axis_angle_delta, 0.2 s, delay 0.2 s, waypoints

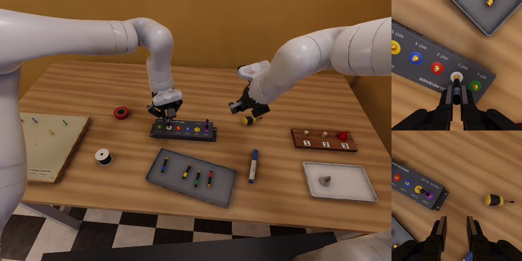R 500 -179 192, 44 16 -89, 34 -94 0, 27. L 565 71 98, 0 0 -100, -32 95 0, 9. Camera 50 -4 670, 61 -4 -79, -7 -100 0

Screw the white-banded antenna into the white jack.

right position: 0.0 0.0 0.0; rotation: 0.41 0.44 -0.80 0.6
left position: 0.0 0.0 0.0; rotation: 0.00 0.01 -1.00 28.2; gripper: 0.6
